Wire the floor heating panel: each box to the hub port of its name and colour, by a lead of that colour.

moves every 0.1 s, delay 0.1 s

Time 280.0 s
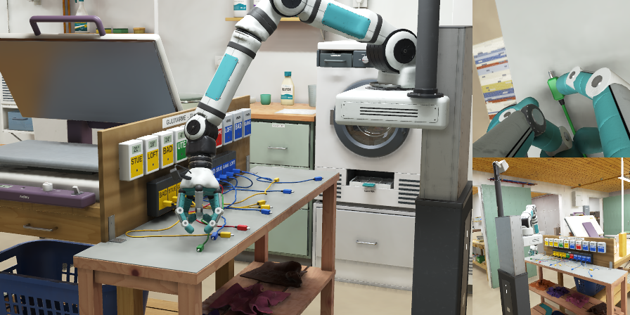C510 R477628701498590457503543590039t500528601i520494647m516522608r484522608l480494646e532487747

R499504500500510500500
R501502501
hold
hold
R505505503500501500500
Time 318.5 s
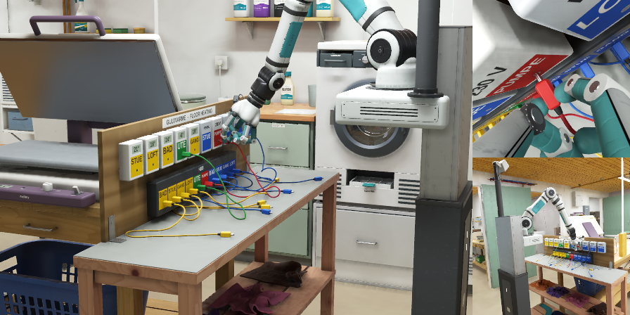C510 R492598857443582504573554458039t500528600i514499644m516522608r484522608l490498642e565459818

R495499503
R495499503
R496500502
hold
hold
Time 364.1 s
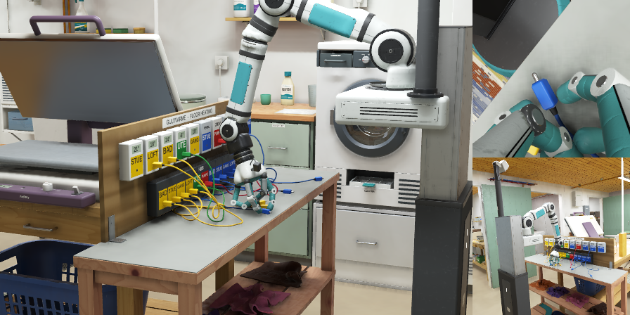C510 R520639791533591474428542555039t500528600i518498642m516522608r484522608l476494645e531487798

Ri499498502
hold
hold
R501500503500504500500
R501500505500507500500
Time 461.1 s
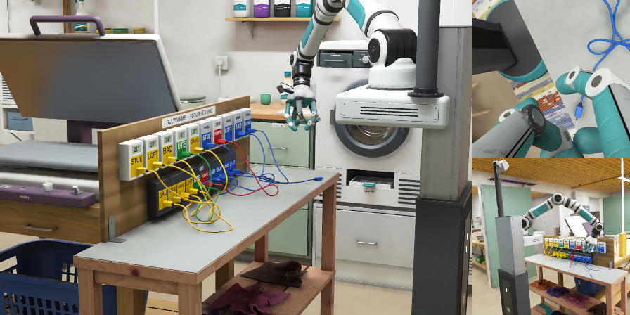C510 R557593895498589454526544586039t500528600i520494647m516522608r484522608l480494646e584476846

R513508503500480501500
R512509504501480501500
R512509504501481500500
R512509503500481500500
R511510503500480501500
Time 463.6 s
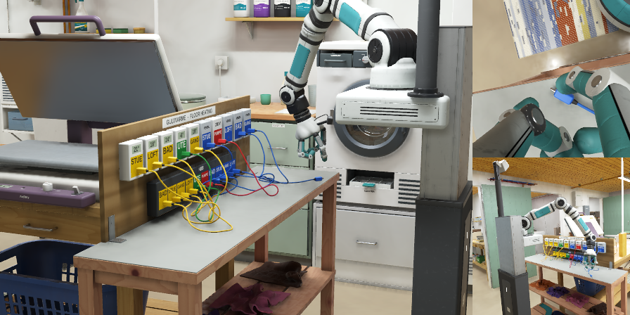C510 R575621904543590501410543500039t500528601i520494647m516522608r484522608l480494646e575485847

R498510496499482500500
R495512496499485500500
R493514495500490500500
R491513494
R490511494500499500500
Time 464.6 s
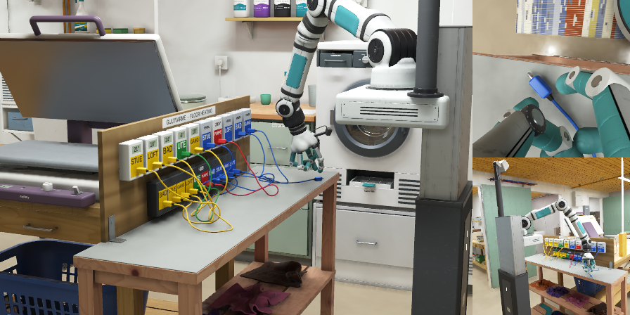C510 R570630901541591513414543473039t500528601i520494647m516522608r484522608l480494646e570488846

R501505505500494500500
R501510509500489501500
R501514508501487501500
R501516504501488500500
R501516500500493500500
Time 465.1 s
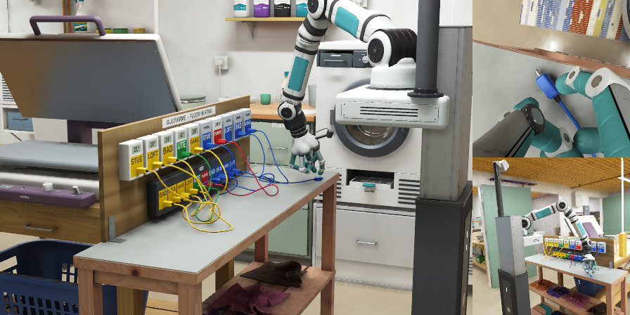C510 R570634905538591518418542462039t500528600i520494647m516522608r484522608l480494646e570490847

R500513500
hold
R501503499
hold
hold
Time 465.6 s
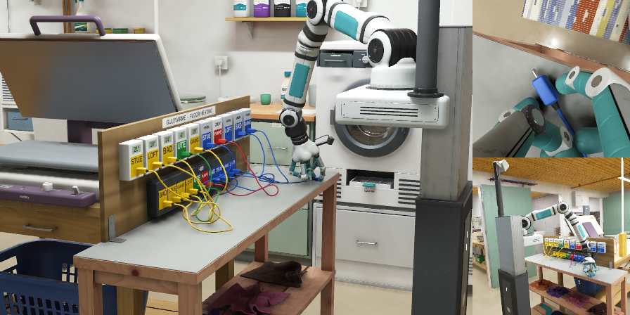C510 R570639905537591520420542457039t500528600i519494647m516522608r484522608l480494646e570494848

Rl508502500
Ri497501500l515504492
Ri489503497l516505490
Ri493502497l508503499
Ri492503500l513504491
Ri484505490l515503488
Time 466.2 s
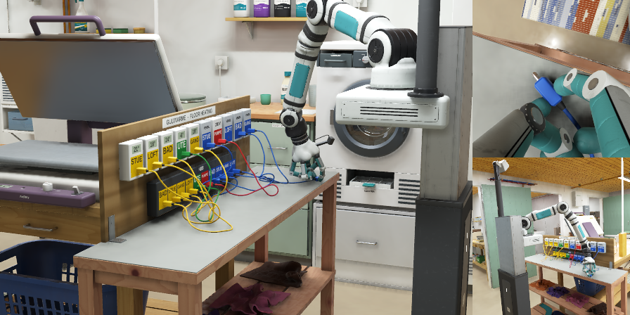C510 R570639905537591520420542457039t500528600i517494647m516522608r484522608l491498642e570494848

hold
Ri483505489l512499491
Ri484505491l513498492
Rl513497492
hold
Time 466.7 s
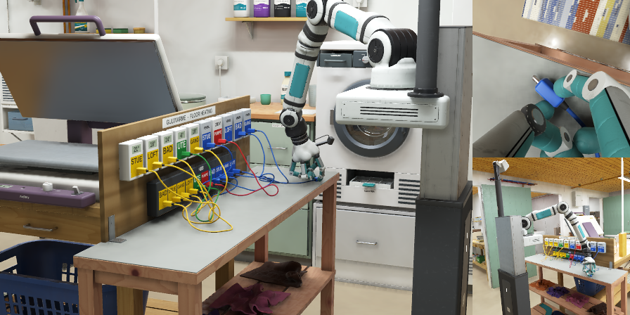C510 R570639905537591520420542457039t500528600i516495646m516522608r484522608l493502640e570494848

hold
Ri490503494l492497500
Ri493502495
Ri496501496l492497500
Ri503500499l492497499
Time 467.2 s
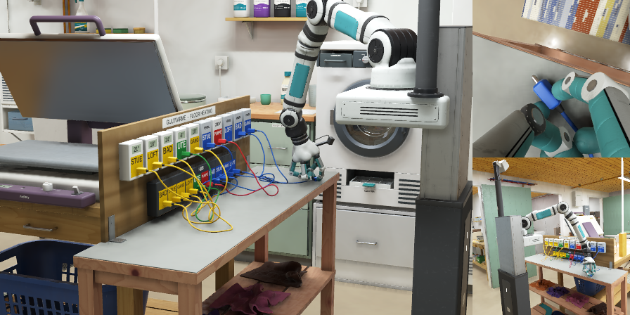C510 R570639905537591520420542457039t500528601i513496644m516522608r484522608l486500640e570494848

Ri509498503l493496499
Ri509498505l492497502
Ri505498503l499498504
Ri501499501l505499502
Ri499499501l505500502
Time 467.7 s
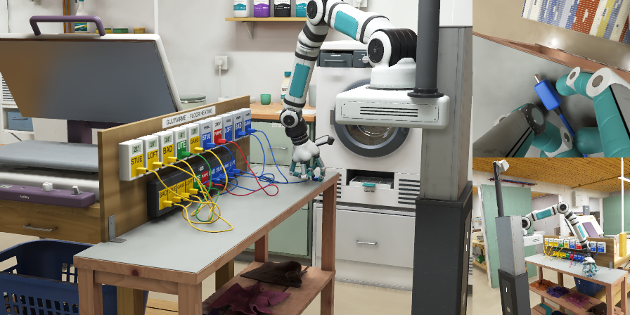C510 R570639905537591520420542457039t500528600i520495646m516522608r484522608l477496642e570494848

Rl502499502
Rl499499503
hold
Ri500500499
R498501499500499500500
R496501498i501501499
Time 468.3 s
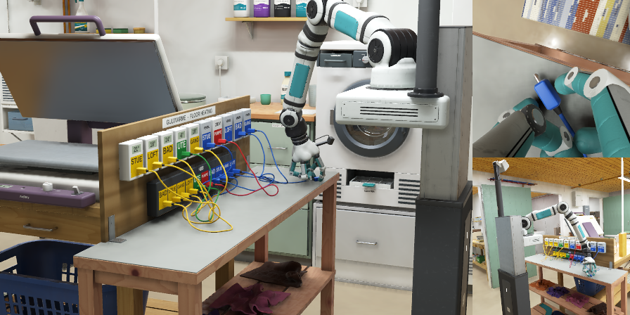C510 R570639905537591520420542457039t500528600i519494647m516522608r484522608l480494646e570494848

R497500498501499500500i501500500
hold
R501500499500500500500l501500501
R501501499
hold
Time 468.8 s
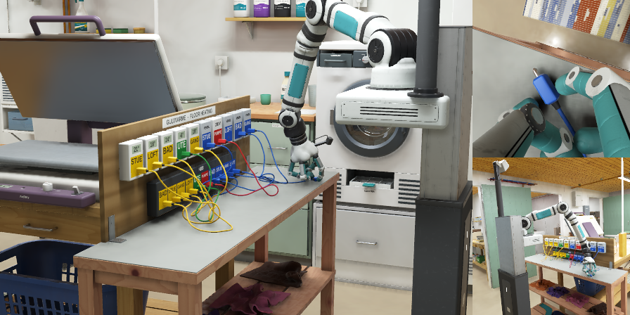C510 R569639905537591521421542456039t500528600i519494646m516522608r484522608l480494646e569494848

Ri492502500l502500500
Ri485505492l502500500
Ri484505490l512504496
Ri490504497l506502497
Ri486504489l509503499
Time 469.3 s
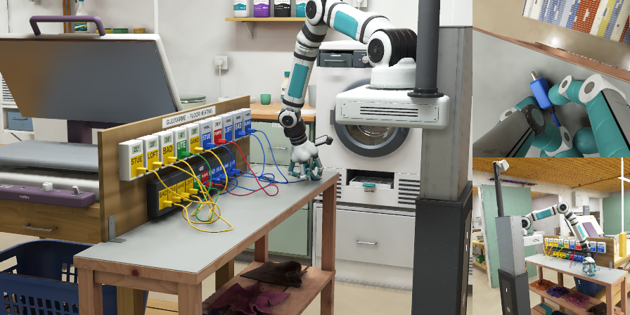C510 R569639905537591521421542456039t500528600i508498641m516522608r484522608l482494647e569494848

Ri485503488l516505490
hold
Ri487499491l517505490
Rl516504491
Ri487498492
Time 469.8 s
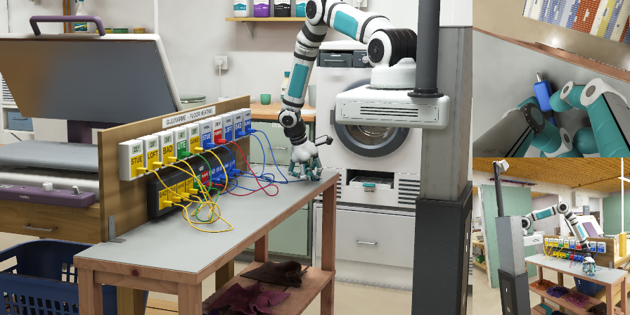C510 R569639905537591521421542456039t500528600i507502640m516522608r484522608l483495646e569494848

Rl516505491
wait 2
Ri508497500l497499500
Rl495498500
Ri508497500l493497500
Ri508498500l493498501
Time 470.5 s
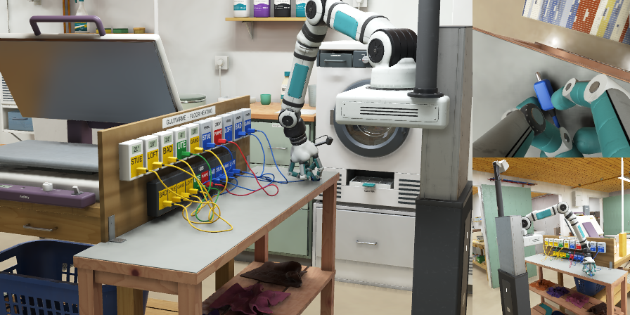C510 R569639905537591521421542456039t500528600i511500639m516522608r484522608l482495646e569494848

Ri509497503l499500501
Ri505496505l503501501
Ri501497504l505501500
Ri499498503l507502499
Rl508502499
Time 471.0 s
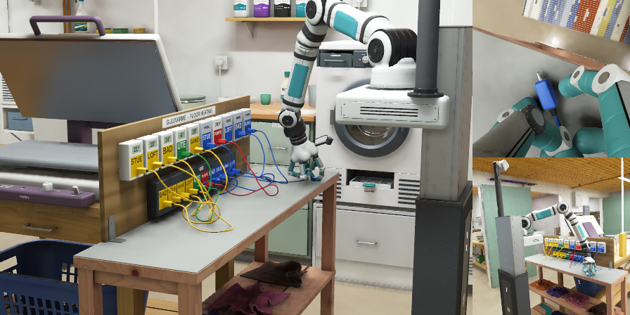C510 R569639905537591521421542456039t500528600i521495644m516522608r484522608l479493647e569494848

Rl507503499
Rl503502499
Rl498502499
Rl492500500
R500500499500502500500l491500500
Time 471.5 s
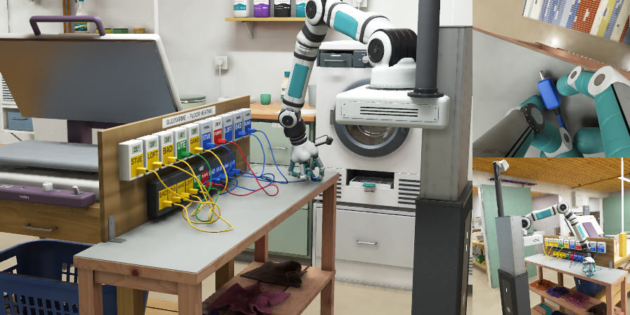C510 R569639905537591521421542456039t500528600i520495645m516522608r484522608l486496646e569494848

R498501499500507500500l491499500
R497501500500511500500l495498501
R497501500500512500500i500500501l501498501
R499501499500510500500l506498501
Rl509499500
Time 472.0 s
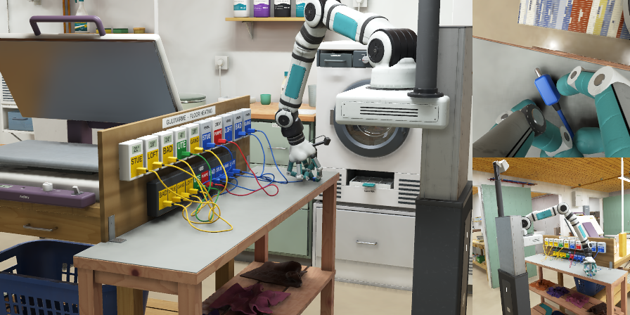C510 R568639905539591516416542467039t500528600i520495646m516522608r484522608l477494646e568496848

Rl509499500
Rl507501500
Rl500502500
Ri492502500l512507494
Ri489503497l515509490
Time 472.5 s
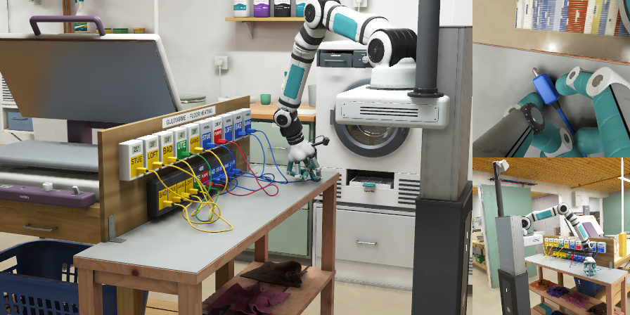C510 R568639905540591514414542471039t500528600i519494646m516522608r484522608l487492647e568496849

R500501500500500500500
Rl510502493
Ri491504496l508498495
Rl507496496
Ri491505496
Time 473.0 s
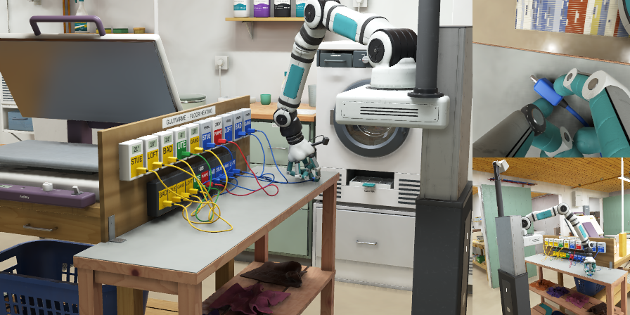C510 R568639905540590513414543471039t500528600i517494647m516522608r484522608l492500643e568497849

Ri491506495l507498497
hold
hold
R501500499i491506495l507499496
R501498499i491507495
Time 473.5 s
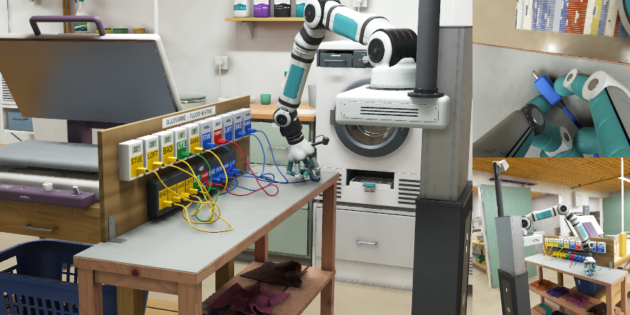C510 R568639905540590513414543470039t500528601i517495647m516522608r484522608l492497644e568497849

R501498500i491505495l507498496
R500498500i491502496
Ri491499496l506500497
hold
R501501499i491498499l512506493
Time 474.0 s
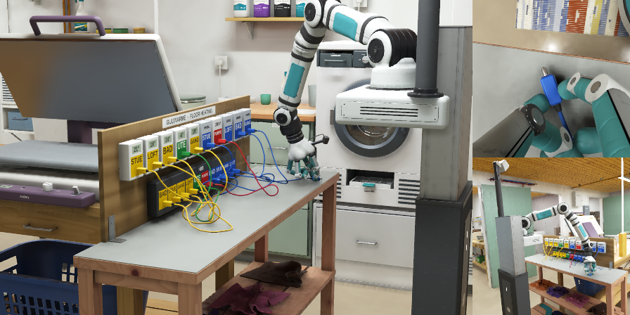C510 R568638905540591514414542470039t500528600i518499647m516522608r484522608l492496644e568496848

Ri484501492l515507489
Ri483502491
Ri482503489l512501491
Ri483502491l513498491
Ri484503491l513497492
